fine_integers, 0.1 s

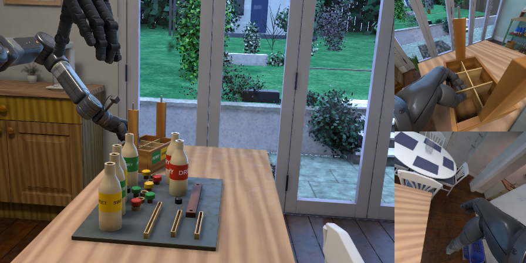R 593 -287 461, 0 0 -100, 94 -34 0, 96, tips 15 -12 123, 21 106 124, 4 106 125, -13 107 122, -28 104 102. L 366 559 78, 56 -7 -83, -18 -98 -4, 6, tips 15 -36 124, 24 -57 125, 7 -57 125, -11 -43 56, -22 -42 51. Base. Camera 898 -899 494, -19 96 -23, 98 21 4
59326,-28712,46124,25729,18006,-27,9600,1497,-1203,12307,2110,10564,12424,396,10632,12533,-1253,10668,12163,-2814,10436,10223,36552,55914,7830,29745,-2835,9230,573,1490,-3641,12412,2361,-5710,12539,705,-5717,12473,-1052,-4297,5570,-2210,-4162,5067,0,0,0

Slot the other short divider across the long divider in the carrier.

59351,-28691,46126,25742,18015,-39,9600,1492,-1200,12307,2112,10562,12425,393,10631,12533,-1256,10666,12164,-2816,10434,10224,36697,55767,7714,29669,-2861,9259,767,1493,-3621,12413,2343,-5882,12537,706,-5857,12470,-1069,-4331,5581,-2139,-4082,5145,4,2,0
